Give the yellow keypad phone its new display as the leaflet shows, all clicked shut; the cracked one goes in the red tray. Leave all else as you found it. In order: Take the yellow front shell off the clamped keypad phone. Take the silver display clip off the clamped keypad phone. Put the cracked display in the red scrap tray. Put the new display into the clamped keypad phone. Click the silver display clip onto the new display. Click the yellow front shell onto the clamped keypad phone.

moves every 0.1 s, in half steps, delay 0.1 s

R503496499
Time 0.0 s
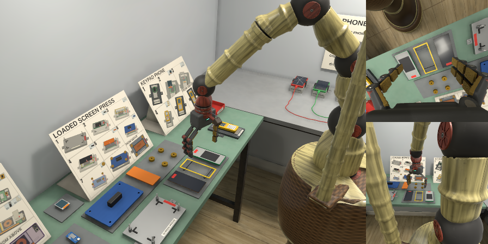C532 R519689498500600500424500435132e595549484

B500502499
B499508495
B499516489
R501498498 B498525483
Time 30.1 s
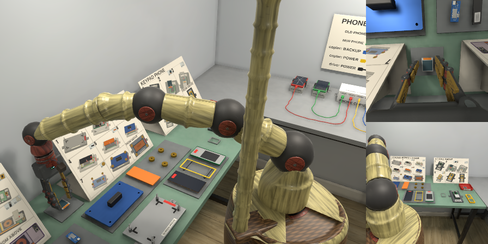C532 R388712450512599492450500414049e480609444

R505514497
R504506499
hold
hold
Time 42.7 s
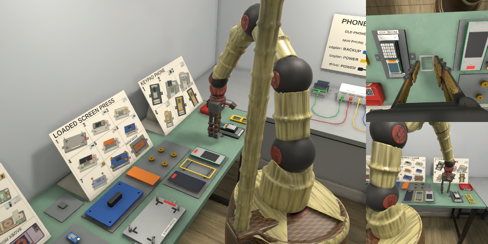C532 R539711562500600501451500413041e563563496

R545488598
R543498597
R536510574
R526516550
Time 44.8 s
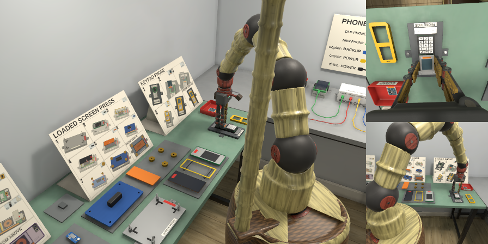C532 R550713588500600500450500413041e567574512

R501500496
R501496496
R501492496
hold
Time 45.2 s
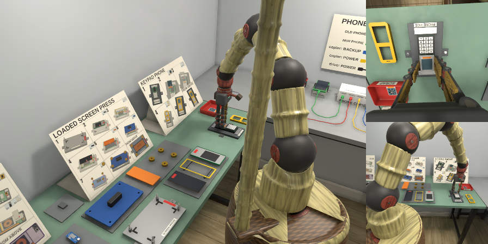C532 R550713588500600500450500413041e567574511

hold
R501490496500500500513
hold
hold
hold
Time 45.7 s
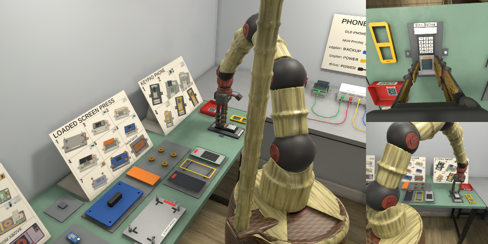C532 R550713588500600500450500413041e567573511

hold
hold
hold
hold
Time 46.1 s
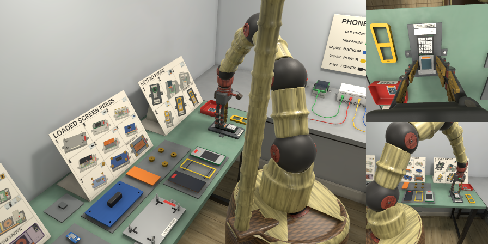C532 R550712587500600500450500413055e567573510

R503492499
R503480499
R513472506502500501510
R531472520
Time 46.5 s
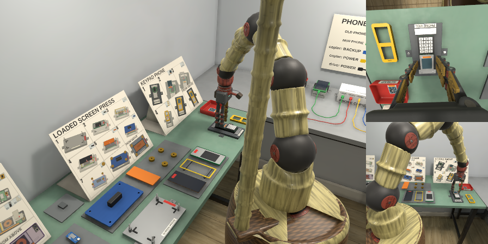C532 R550711588500600500450500413055e568572510

R554480536
R573490550
R583498555
R587500558
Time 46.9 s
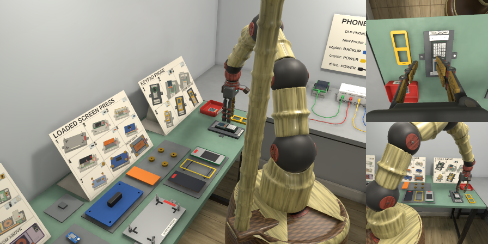C532 R561708596500600500450500413058e572573512

R580504554500500500500
R566514543
R546522529
R524522516
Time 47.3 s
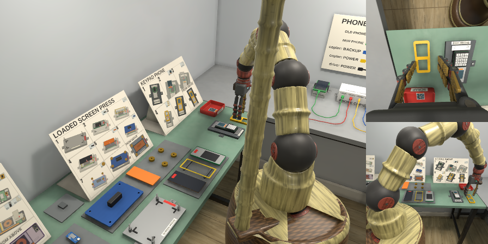C532 R575709606499600499450499413065e580579519

R507516504
R499508497
R499502497
hold
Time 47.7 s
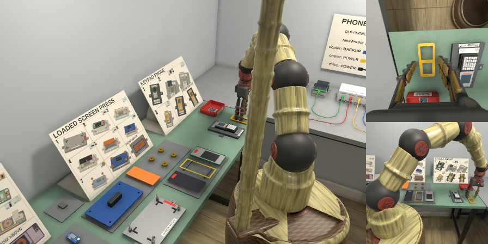C532 R578714608500600500450500413065e582583522

hold
R499496497
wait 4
R497496497
hold
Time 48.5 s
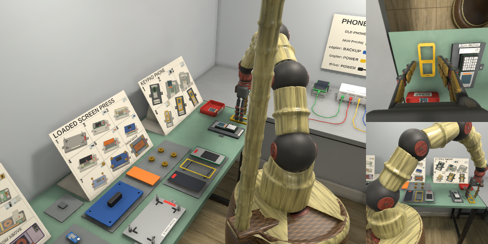C532 R578714608500600500450500413065e582583522

hold
hold
R499508497
R497518497
R497522495
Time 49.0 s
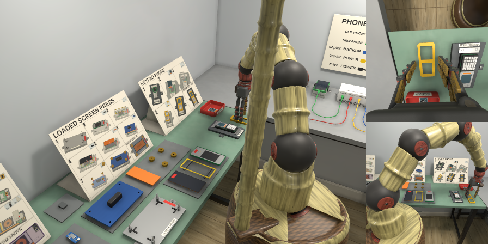C532 R578714608500600500450500413065e582583522

R499514497
R501506498
hold
hold
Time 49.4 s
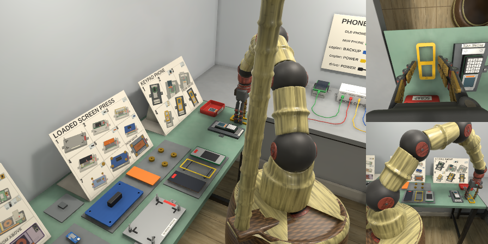C532 R577718608500600500450500413065e582585523

R499496496500498500477
hold
R499498497500500500500
hold
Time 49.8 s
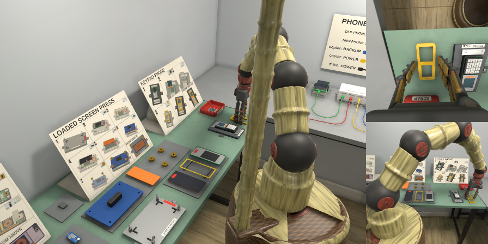C532 R578718608500600500451500413065e582585523

hold
hold
hold
hold
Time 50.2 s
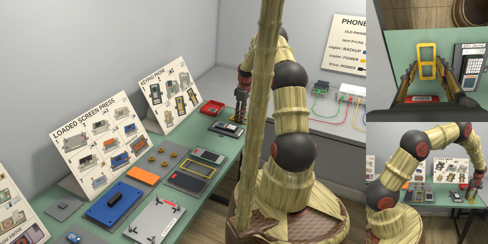C532 R577718608500600500451500413051e582586523

hold
hold
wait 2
R499484497
R497470495
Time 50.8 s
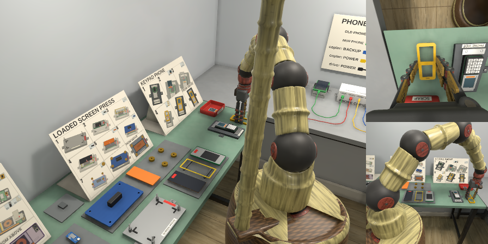C532 R577718608500600500451500413051e582586523

R490450486
R475440471
R450446451
R430466430
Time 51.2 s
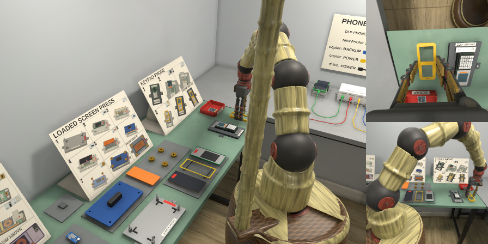C532 R576712607500600500451500413051e581580519

R419488416
R420496419
R437510434
R456518453
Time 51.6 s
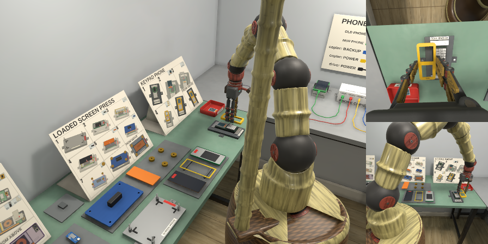C532 R561707591500600501450501413051e573571510

R479522475
R494514492
R501506498
hold
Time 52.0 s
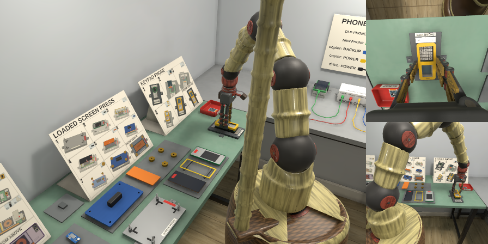C532 R554711585500600500451500413051e570570508

hold
hold
hold
hold
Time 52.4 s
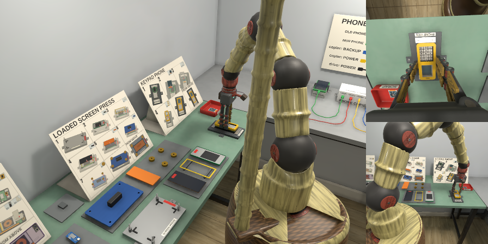C532 R554711585500600500451500413051e570571508

hold
R504496501
hold
hold
R501498498
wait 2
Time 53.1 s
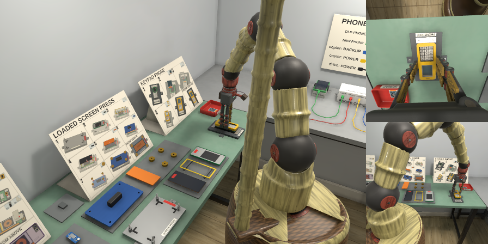C532 R555712585500600500451500413051e570571509

R501504498
R501510496
R501516496
R501514498
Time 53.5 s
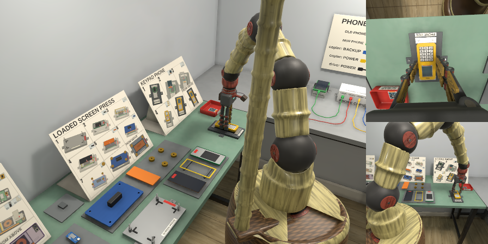C532 R555713585500600500451500413051e570572509

R501514498
R501520498
R501522496
hold
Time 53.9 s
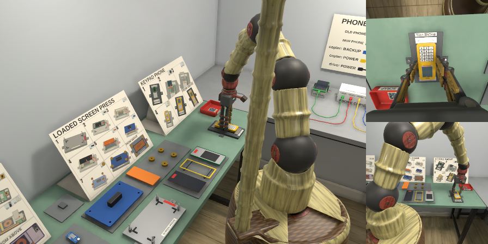C532 R555714585500600500451500413051e570573510

hold
R501510496
R501500496
R501496496
R501492498
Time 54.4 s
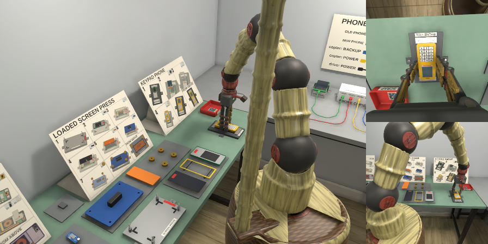C532 R555714585500600500451500413051e570573510

hold
hold
R501492498500500500514
hold
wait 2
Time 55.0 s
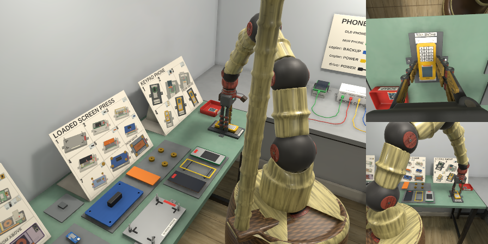C532 R555714585500600500451500413050e570572509

hold
hold
R501498496
hold
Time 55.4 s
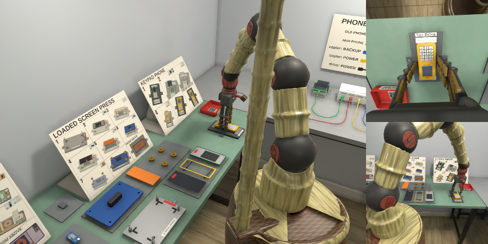C532 R555713585500600500451500413065e570572509

R501494498500500500540
R501480498500500500540
R501458498500500500540
R503430499500500500540
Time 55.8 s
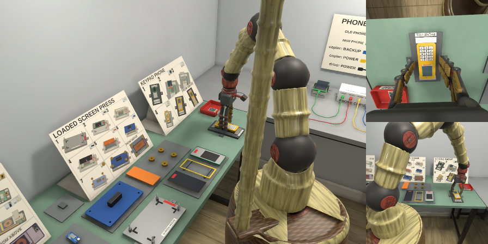C532 R555712585500600500451500413075e570571509

R503412499500500500540
R501408496500500500540
R501418496
R500440500
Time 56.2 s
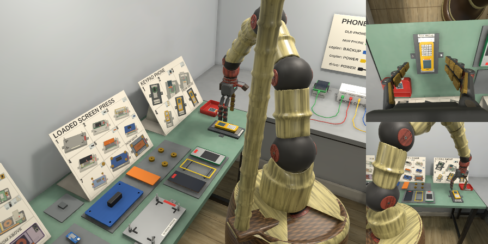C532 R555697585500600500451500413109e572563502

R502462501
R500482500
hold
hold
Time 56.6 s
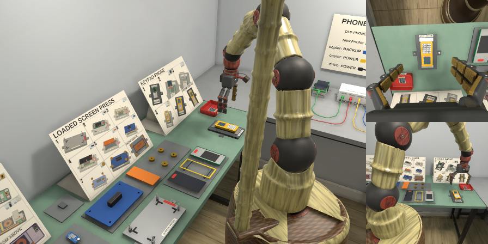C532 R555688585500600500451500413132e572560499

hold
hold
hold
hold
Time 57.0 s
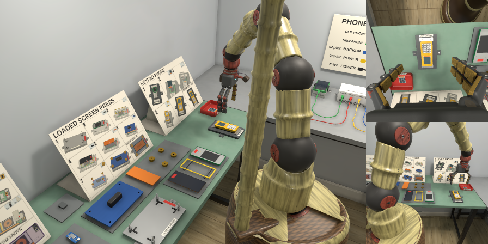C532 R555688585500600500451500413132e572560499

hold
hold
hold
hold
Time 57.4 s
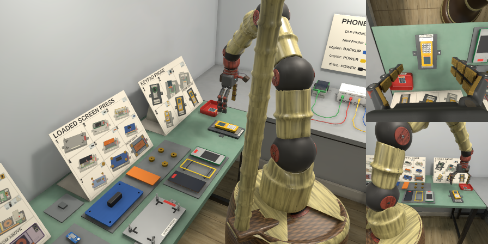C532 R555688585500600500451500413132e572560499

done
